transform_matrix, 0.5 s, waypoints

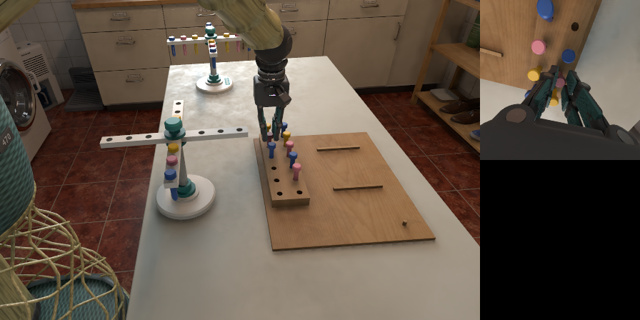R 763 134 85, 0 0 -100, -100 4 0, 17. Base. Camera 624 -602 573, 6 78 -62, 99 -10 -2
matrix: -0.037 -0.999 0.004 0.763 -0.999 0.037 -0.001 0.134 0.001 -0.004 -1.000 0.085; gripper: 0.017
base: 0.000 0.000 0.000

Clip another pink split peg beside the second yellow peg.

matrix: -0.037 -0.999 0.005 0.759 -0.999 0.037 -0.002 0.134 0.001 -0.005 -1.000 0.118; gripper: 0.000
base: 0.001 0.000 0.001
